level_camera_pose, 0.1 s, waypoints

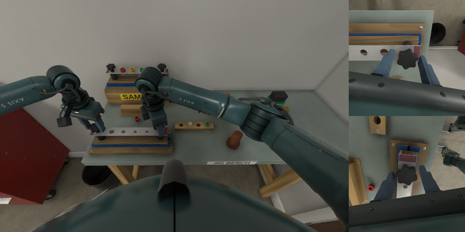R -58 439 329, 4 100 3, 33 2 -94, 49. L -296 436 327, -1 100 -1, -98 -1 22, 49. Base. Head 0 49. Camera 555, 0 75 66, 100 0 0
R485610332504600503533502406049 L426609332499600499402499522049 B500500500 E500500

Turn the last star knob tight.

R485610332503600504575500434049 L426609332499600500404499472049 E501500
